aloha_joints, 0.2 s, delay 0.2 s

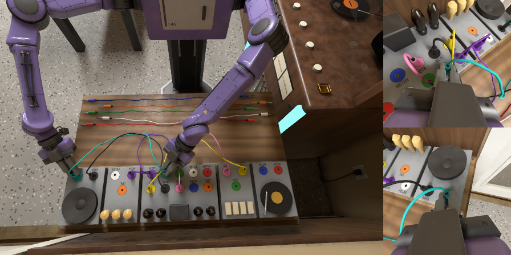R joints 118 56 30 76 -16 -25 -46, 671 -421 73, 65 29 -70, 41 -91 0, 12. L joints 107 0 45 67 -62 -17 21, 671 -87 73, 51 -50 -70, -70 -71 0, 12. Torso joints 696. Base. Camera 798 -12 802, -37 3 -93, 3 100 2
[1.859, 0.006, 0.792, 1.169, -1.080, -0.294, 0.365, 0.13, 2.059, 0.978, 0.525, 1.322, -0.286, -0.439, -0.800, 0.13, 0.696, 0.000, 0.000, 0.000]

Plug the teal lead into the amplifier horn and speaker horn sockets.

[1.857, 0.003, 0.796, 1.162, -1.072, -0.312, 0.362, 0.23, 2.058, 0.968, 0.519, 1.314, -0.282, -0.450, -0.790, 0.23, 0.696, 0.000, 0.000, 0.000]
